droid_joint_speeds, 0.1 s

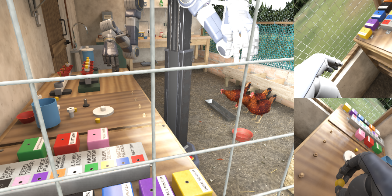R joints -15 14 -8 106 22 -87 -28, 414 11 991, 1 1 -100, 54 84 1, 10, tips 15 34 124, 24 59 125, 6 59 125, -10 41 58, -21 40 53. L joints 100 45 -48 109 38 -97 10, 322 552 1110, 0 0 -100, -77 -64 0, 96, tips 15 12 123, 21 -106 124, 4 -106 125, -13 -107 122, -28 -104 102. Torso joints 704. Base. Camera 953 811 1221, -64 -67 -38, -72 69 -2

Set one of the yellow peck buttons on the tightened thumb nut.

[0.49, -0.25, 0.38, 0.57, -0.03, -0.34, 0.01, 1.00, 0.000, 0.000, 0.000, 0.000, 0.000, 0.000, 0.000, 0.000, 0.000, 0.000, 0.000, 0.000, 0.000, 0.000, 0.000, 0.00, 0.00, 0.00, 0.00, 0.00, 0.00, 0.00, 0.00, 0.000, 0.000, 0.000, 0.000, 0.000, 0.000, 0.000, 0.000, 0.000, 0.000, 0.000, 0.000, 0.000, 0.000, 0.000, 0.000, 0.000, 0.000, 0.00]
